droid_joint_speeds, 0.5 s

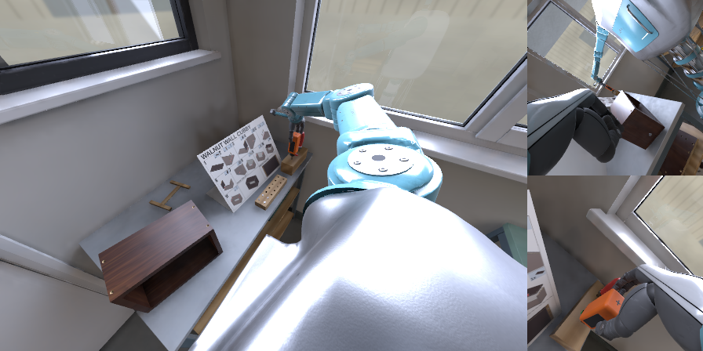R joints 74 78 -96 53 64 -57 82, 352 -778 992, 0 2 -100, -2 -100 -2, 62, tips 15 9 124, 21 85 126, 4 85 125. L joints 74 52 -73 71 135 -81 -101, 481 245 1088, 9 -36 -93, 32 89 -32, 0, tips 21 -44 81, 17 -48 124, 6 -43 74. Torso joints 418. Base. Head -57 46. Camera 79 -68 1477, 38 -59 -71, -84 -54 0

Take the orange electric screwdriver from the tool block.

[-0.25, -0.19, -0.02, -0.26, 0.12, 0.23, 0.04, 0.36, 0.000, 0.000, 0.000, 0.000, 0.000, 0.000, 0.000, 0.000, 0.000, 0.00, 0.00, 0.00, 0.00, 0.00, 0.00, 0.00, 1.00, 0.000, 0.000, 0.000, 0.000, 0.000, 0.000, 0.000, 0.000, 0.000, 0.000, 0.000, 0.000, 0.000, 0.00, 0.00]
